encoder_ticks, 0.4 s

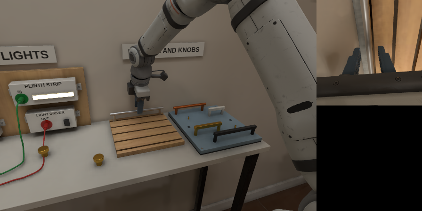R joints 3 36 92 -6 38 -71, 694 -48 66, 24 -8 -97, -92 30 -26, 32. Torso joints 464. Camera 96 317 412, 71 -55 -43, -60 -80 3
2083,2453,3093,1982,2484,1241,32,464

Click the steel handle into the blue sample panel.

2083,2474,3089,1981,2466,1243,32,464
